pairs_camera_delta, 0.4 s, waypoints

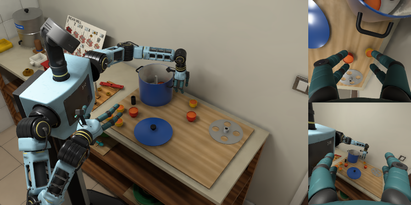R -189 34 1124, 28 -56 78, 93 -5 -36, 112, tips 19 -66 131, 19 66 131, -19 66 131, -19 -66 131. L 164 -90 1858, 9 74 67, 42 -63 65, 52, tips 18 34 131, 19 -34 131, -19 -33 131, -19 33 131. Base. Camera 1363, 0 -75 -66

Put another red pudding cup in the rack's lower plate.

R: position x=+0 y=+0 z=+0 rotation rx=+0.1 ry=+0.0 rz=-0.1 | L: position x=+42 y=+90 z=-6 rotation rx=+0.0 ry=+23.3 rz=+16.7 grip=-1 thumb thumb_x=+0 thumb_y=+0 thumb_z=+0 index index_x=+0 index_y=+0 index_z=+0 middle middle_x=+0 middle_y=+0 middle_z=+0 ring ring_x=+0 ring_y=+0 ring_z=+0 | base forward=+0 left=+0 turn_left=+0.0
